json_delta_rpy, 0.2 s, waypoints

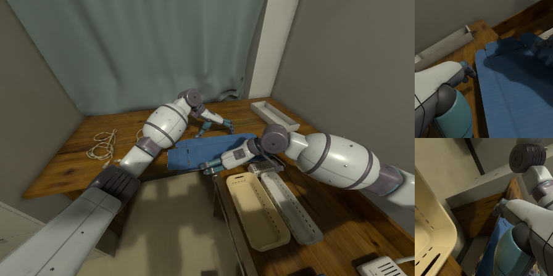R 617 -155 112, 51 9 -85, -20 98 -1, 119, tips 21 -44 130, 29 160 131, 7 167 127. L 803 -140 125, -10 -1 -99, -13 99 0, 119, tips 14 44 129, 30 -160 131, 6 -160 132. Base. Head -9 40. Camera 227 -13 611, 76 -11 -64, -15 -99 0

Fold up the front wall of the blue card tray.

{"right": {"position": {"x": -2.7, "y": 0.1, "z": -24.2}, "rotation": {"roll": -0.6, "pitch": -4.5, "yaw": -1.5}, "thumb": {"thumb_x": -0.2, "thumb_y": 0.6, "thumb_z": -0.3}, "index": {"index_x": 0.0, "index_y": 0.0, "index_z": 0.1}, "middle": {"middle_x": -2.0, "middle_y": -9.0, "middle_z": 6.0}}, "left": {"position": {"x": -11.0, "y": -1.6, "z": -20.9}, "rotation": {"roll": -0.5, "pitch": 0.9, "yaw": 0.5}, "thumb": {"thumb_x": 10.0, "thumb_y": 0.0, "thumb_z": 1.0}, "index": {"index_x": 0.2, "index_y": -0.1, "index_z": 0.0}, "middle": {"middle_x": -0.6, "middle_y": 0.4, "middle_z": -0.1}}, "base": {"forward": 0.1, "left": -0.3, "turn_left": 0.1}, "head": {"pan": 0.2, "tilt": -0.2}}
